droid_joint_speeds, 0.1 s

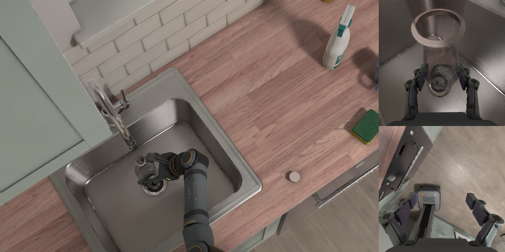R joints 56 0 59 0 -115 0, 641 -216 1048, 0 0 -100, 0 -100 0, 106. L joints 1 49 63 0 -72 97, 342 742 848, -16 74 -65, 98 21 -1, 65. Torso joints 785. Camera -28 311 2549, 31 19 -93, 32 -94 -8

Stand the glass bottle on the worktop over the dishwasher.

[-0.01, 0.01, 0.02, 0.01, -0.01, 0.00, 0.00, -0.11, 0.12, 0.29, 0.13, -0.17, -0.04, 0.48, 0.000]
